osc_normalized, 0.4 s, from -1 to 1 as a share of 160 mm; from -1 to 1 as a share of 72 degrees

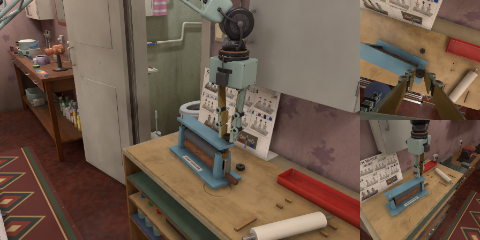R 801 -524 189, 0 0 -100, 13 -99 0, 30. Base. Camera 151 -1112 591, 56 73 -38, 79 -61 0

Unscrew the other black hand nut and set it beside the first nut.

[0.000, 0.000, 0.008, 0.005, -0.002, 0.487, 1.00, 0.000, 0.000, 0.000]
